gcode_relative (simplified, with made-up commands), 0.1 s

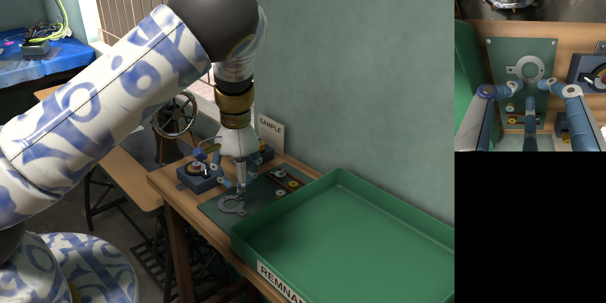R 532 100 48, 0 0 -100, 55 84 0, 29, tips 0 -22 147, 19 11 146, -20 11 147. Base. Camera 47 -451 588, 54 65 -53, 75 -66 -5

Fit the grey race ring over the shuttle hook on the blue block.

G91 G1 X-0.9 Y-0.2 Z-1.4 A0.0 B0.0 C0.0 S28.9
